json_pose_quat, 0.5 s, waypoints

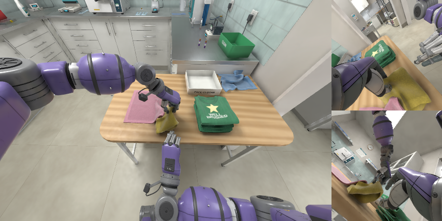R 359 -31 873, 87 -26 -42, 46 9 89, 17, tips 15 24 125, 16 70 125, 6 43 75, -10 40 66. L 483 -22 894, 0 4 -100, -3 100 4, 0, tips 15 -36 123, 16 -57 124, 7 -45 63, -10 -43 56. Base. Head 0 52. Camera 161 0 1310, 62 0 -78, 0 -100 0
{"right": {"position": [0.359, -0.031, 0.873], "rotation": [0.463, 0.619, 0.573, 0.272], "gripper": 0.017, "thumb": [0.015, 0.024, 0.125], "index": [0.016, 0.070, 0.125], "middle": [0.006, 0.043, 0.075], "ring": [-0.010, 0.040, 0.066]}, "left": {"position": [0.483, -0.022, 0.894], "rotation": [0.001, -0.014, 1.000, 0.018], "gripper": 0.000, "thumb": [0.015, -0.036, 0.123], "index": [0.016, -0.057, 0.124], "middle": [0.007, -0.045, 0.063], "ring": [-0.010, -0.043, 0.056]}, "base": [0.000, 0.000, 0.000], "head": [-0.002, 0.902]}

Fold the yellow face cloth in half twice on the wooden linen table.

{"right": {"rotation": [0.464, 0.619, 0.572, 0.272], "index": [0.015, 0.070, 0.125], "middle": [0.006, 0.043, 0.074]}, "left": {"position": [0.485, -0.011, 0.925], "rotation": [0.002, -0.005, 0.999, -0.040], "thumb": [0.016, -0.042, 0.121], "index": [0.017, -0.049, 0.121], "middle": [0.007, -0.044, 0.063], "ring": [-0.010, -0.042, 0.056]}}
